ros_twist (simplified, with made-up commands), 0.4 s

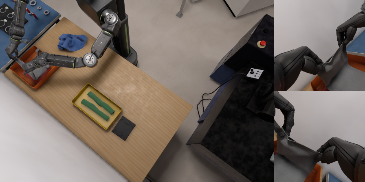R 729 -129 986, 36 21 -91, 90 16 40, 0, tips 12 37 104, 19 43 106, 3 41 106, -11 38 102, -23 40 92. L 710 -8 986, 28 -42 -86, -90 21 -39, 0, tips 14 -31 105, 17 -43 106, 4 -40 106, -10 -38 102, -23 -70 92. Base. Camera 509 889 2095, -20 -20 -96, -71 70 0

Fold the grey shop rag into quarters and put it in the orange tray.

right_twist: {linear: {x: -0.095, y: -0.013, z: -0.064}, angular: {x: -0.04, y: 0.26, z: 0.01}}
right_gripper: {position: 0.000}
right_thumb: {thumb_x: 0.000, thumb_y: 0.000, thumb_z: 0.000}
right_index: {index_x: 0.000, index_y: 0.000, index_z: 0.000}
right_middle: {middle_x: 0.000, middle_y: 0.000, middle_z: 0.000}
right_ring: {ring_x: 0.000, ring_y: 0.000, ring_z: 0.000}
right_little: {little_x: 0.000, little_y: 0.000, little_z: 0.000}
left_twist: {linear: {x: -0.096, y: -0.016, z: -0.059}, angular: {x: 0.06, y: 0.23, z: 0.00}}
left_gripper: {position: 0.000}
left_thumb: {thumb_x: 0.000, thumb_y: 0.000, thumb_z: 0.000}
left_index: {index_x: 0.000, index_y: 0.000, index_z: 0.000}
left_middle: {middle_x: 0.000, middle_y: 0.000, middle_z: 0.000}
left_ring: {ring_x: 0.000, ring_y: 0.000, ring_z: 0.000}
left_little: {little_x: 0.000, little_y: 0.000, little_z: 0.000}
cmd_vel: {linear: {x: 0.000, y: 0.000}, angular: {z: 0.000}}
